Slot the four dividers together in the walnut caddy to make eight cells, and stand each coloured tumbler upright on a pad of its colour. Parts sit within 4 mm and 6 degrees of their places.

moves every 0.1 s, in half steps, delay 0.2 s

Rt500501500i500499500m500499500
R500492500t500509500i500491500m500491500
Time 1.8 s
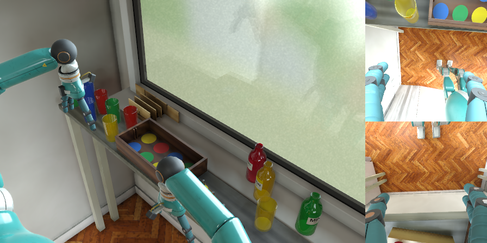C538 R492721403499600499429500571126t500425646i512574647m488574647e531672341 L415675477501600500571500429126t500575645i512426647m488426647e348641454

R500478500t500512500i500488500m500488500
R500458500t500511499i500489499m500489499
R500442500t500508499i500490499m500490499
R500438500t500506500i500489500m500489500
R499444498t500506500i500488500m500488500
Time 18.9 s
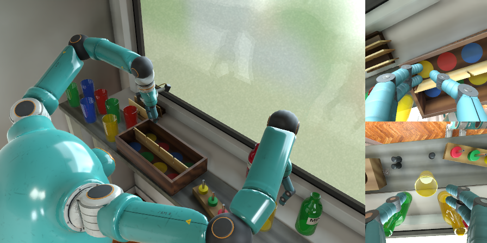C538 R559691411499600499432500574069t500456646i512543647m488543647e522654350 L472700509509598515537510408011t500515645i512486647m488486647e405646544

L486500549495444494500e467496509
L486500549495444494500e466494507
L483500548496444495500
L480500547496444495500
L479504548493444495500
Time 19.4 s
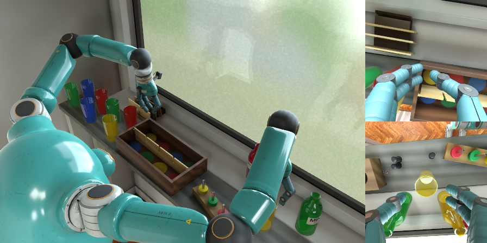C538 R559692411499600499432500574069t500456646i512543647m488543647e523654350 L468700522507599513580502440011t500515645i512486647m488486647e396647547

L478502546493444495500
L474500543493444495500
L471502541495444494500
L471506541496444495500
L470510539494444496500
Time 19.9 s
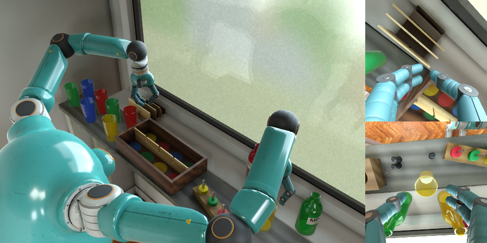C538 R559691411499600499432500574069t500456646i512543647m488543647e522654350 L462700535506599510599495489011t500515645i512486647m488486647e386648550

L467512538493444495500
L465514537495444494500e455498499
L465514534496444495500
L470512530496450495500
L475514526496458495500
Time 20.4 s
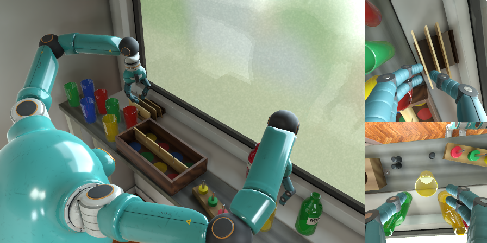C538 R559691411499600499432500574069t500456646i512543647m488543647e522654350 L454703546507600507591491541011t500515645i512486647m488486647e375649551

L485506516496476497500
hold
hold
hold
hold
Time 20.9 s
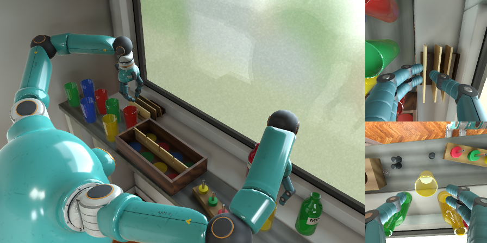C538 R559691411499600499432500574069t500456646i512543647m488543647e522654350 L448705551508600506574490567011t500515645i512486647m488486647e369649550

L502514499503498501500
L504528498
L504534498
L502532499500498500500
L499526498
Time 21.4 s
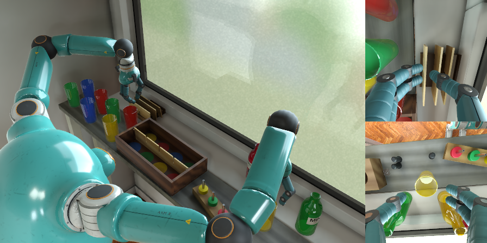C538 R559691411499600499432500574069t500456646i512543647m488543647e522654350 L449708551507599507573490568011t500515645i512486647m488486647e370650551

L499518498500500500500
L500510500
hold
hold
hold
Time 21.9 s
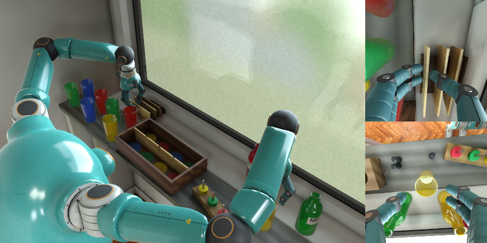C538 R559691411499600499432500574069t500456646i512543647m488543647e522654350 L449714551507599507573490568011t500515645i512486647m488486647e370652551

Lt500496500i500505500m500505500
hold
Lt500496500i500505500m500505500
Lt500496501i500505500m500505500
Lt500496500i500505500m500505500
Lt500493497i500506498m500505498
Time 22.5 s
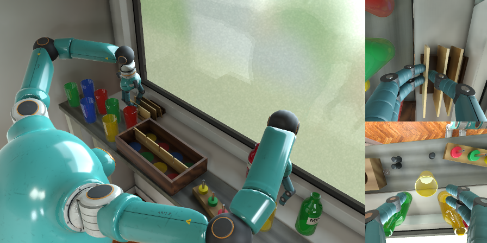C538 R559691411499600499432500574069t500456646i512543647m488543647e522654350 L449714551507599507573490568003t500511645i512491647m488491647e370652551

Lt500486492i500511494m500511494
Lt500479487i500516491m500516491
L500486500
L500460500t500480489i500517492m500517492
L502432499500502500500
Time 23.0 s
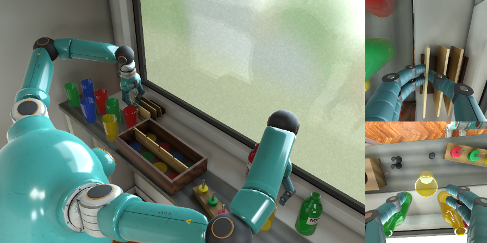C538 R559691411499600499432500574069t500456646i512543647m488543647e522654350 L449714551507600507573490568000t500508645i512493646m488493646e370652551

L505412496500506500500
L509418482501514502500e515466490
L519444466501522502500e528476493
L536470445500534504500e543486497
L550488420501548506500
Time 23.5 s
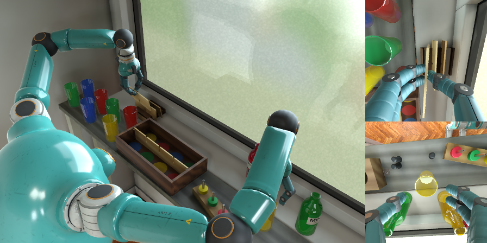C538 R559692411499600499432500574069t500456646i512543647m488543647e522654350 L450696548507600507578490562000t500508644i512493646m488493646e371646550

L561502404502556508500
L564504398503558505500
L565506396501558506500
L563506396501558506500e597490471
L563506396501558506500
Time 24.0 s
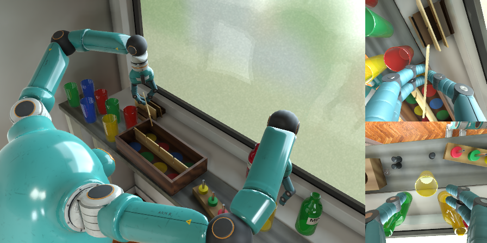C538 R559691411499600499432500574069t500456646i512543647m488543647e522654350 L465694525504600506598494519000t500508644i512493646m488493646e390644548

L563504396501558506500
L564506398501558506500
L564506398502558504500
L564506398500558504500
L562504399501558506500
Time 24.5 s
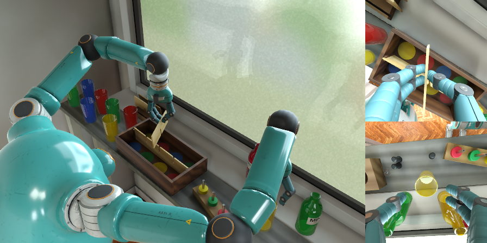C538 R559691411499600499432501574069t500456646i512543647m488543647e522654350 L482695496501600506594502465000t500508644i512493646m488493646e417643537

L552504413502550504500
L537504438501536502500
L521502465500520500500
L509500487500508500500
hold
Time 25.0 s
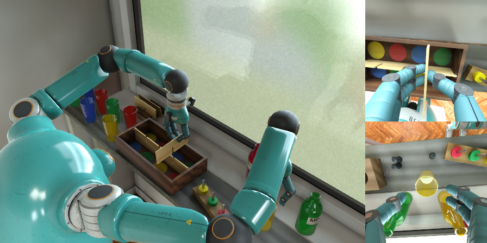C538 R559691410499600499432500574069t500456646i512543647m488543647e522654350 L495697474499600508570506428000t500508644i512493646m488493646e438645518

hold
L498508501497498499500
L498514501
L498512501
L500508500
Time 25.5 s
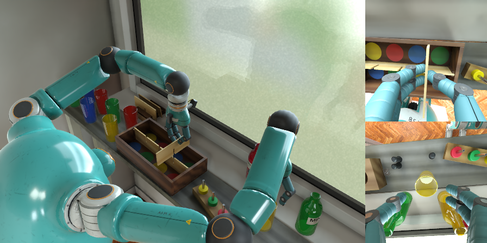C538 R559691410499600499432500574069t500456646i512543647m488543647e522654350 L495698473500600507569505428000t500508644i512493646m488493646e439646517

L500508500
L499508498
L499506498
L497506499
L497508499
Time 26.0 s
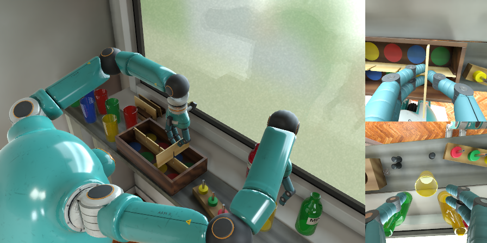C538 R559691411499600499432500574069t500456646i512543647m488543647e522654350 L495700473500600507569505428000t500508644i512493646m488493646e439647518

L500510500498500501500
L504514503497500504500
L504516505495500504500
L504512503495500504500
hold
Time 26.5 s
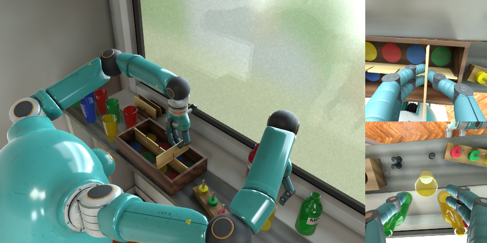C538 R559691411499600499432500574069t500456646i512543647m488543647e522654350 L495703473498600505569505428000t500508644i512493646m488493646e439649518

hold
hold
L499514498
L499528498502500499500
L499534498
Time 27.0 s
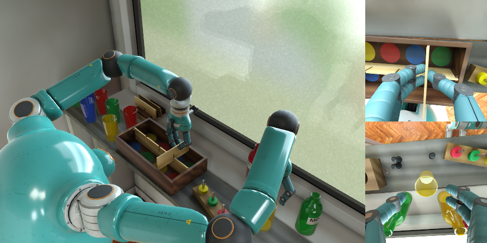C538 R559691411499600499432500574069t500456646i512543647m488543647e522654350 L496704473497600504569505427000t500508644i512493646m488493646e440650518

L500530500
L501528502
L500528500
L500524500
L500518500
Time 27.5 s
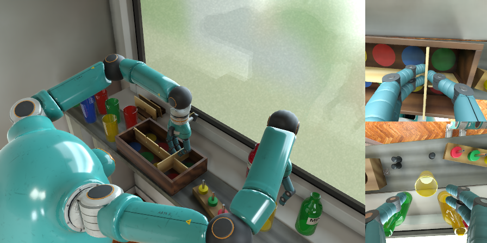C538 R559691411499600499432500574069t500456646i512543647m488543647e522654350 L495712473497600504569505427000t500508644i512493646m488493646e440654519

L500510500
hold
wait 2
Lt500486493i500513494m500513494
Lt500495498i500505498m500505498
Lt500501500i500499500m500499500
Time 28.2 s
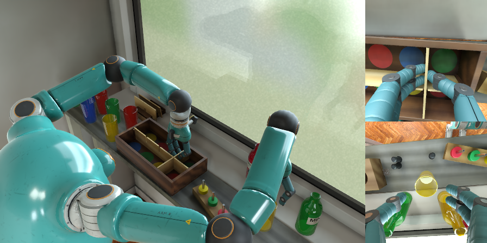C538 R559692411499600499432500574069t500456646i512543647m488543647e522654350 L495714473497600504569505427000t500508644i512493646m488493646e441655519

Lt500502500i500498500m500498500
L500504500t500503500i500497500m500497500
L500494500t500503500i500496500m500496500
L500472500i500497500m500497500e496478495
L499452503i500497500m500497500
L494442512500492500500t500501500i500498500
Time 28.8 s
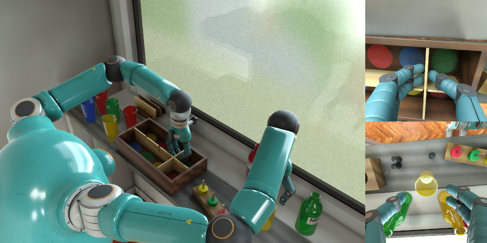C538 R559691411499600499432500574069t500456646i512543647m488543647e523654350 L495714473497600504569506427007t500512645i512489647m488489647e441656519

L489446523499480498500t500501501
L479462543498470496500t500502501i500499500m500499500
L465482566500464496500
L456496588500454496500
L449500602500448496500
